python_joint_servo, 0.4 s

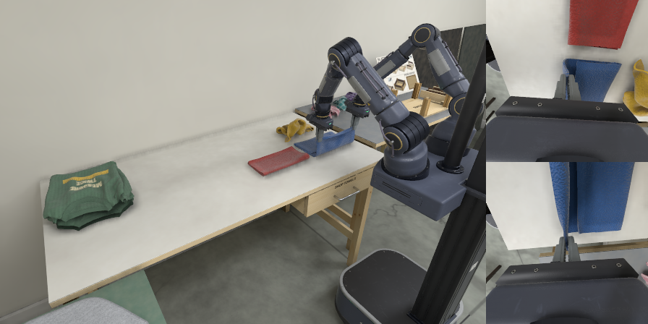R joints -14 48 -6 96 -21 38 -64, 504 -113 924, 6 5 -100, 100 1 6, 5. L joints -4 46 5 97 -33 41 122, 505 135 924, 6 -6 -100, 100 0 6, 4. Torso joints 591. Base. Camera -446 1163 1589, 74 -45 -50, -54 -84 -3
right.servo_j([-0.249, 0.831, -0.109, 1.672, -0.370, 0.668, -1.118])
right.gripper.move(0.005)
left.servo_j([-0.062, 0.806, 0.083, 1.686, -0.569, 0.707, 2.123])
left.gripper.move(0.004)
torso.move(0.591)
base.move(0.000, 0.000, 0.000)

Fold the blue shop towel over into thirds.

right.servo_j([-0.175, 0.975, -0.050, 1.339, -0.316, 0.927, -1.222])
right.gripper.move(0.006)
left.servo_j([-0.020, 0.961, 0.147, 1.354, -0.515, 0.958, 2.018])
left.gripper.move(0.000)
torso.move(0.592)
